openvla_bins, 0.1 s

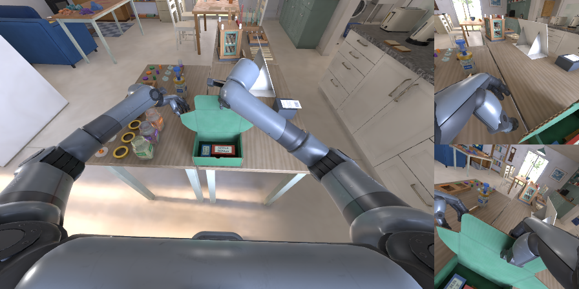R 20 -171 621, -21 56 80, 2 -82 58, 0, tips 17 39 123, 24 53 124, 6 54 123, -13 53 121. L -166 -164 740, 57 61 55, -11 72 -68, 52, tips 17 -13 123, 27 -81 125, 6 -81 125, -16 -81 121. Base. Head 2 54. Camera 1482, 0 -59 -81

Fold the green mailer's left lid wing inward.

128 128 128 128 128 128 0 128 128 128 128 128 128 128 128 128 128 128 128 132 133 126 128 128 128 137 128 128 128 128 128 128 128 128 128 128 128 128 128 128 128 128 128
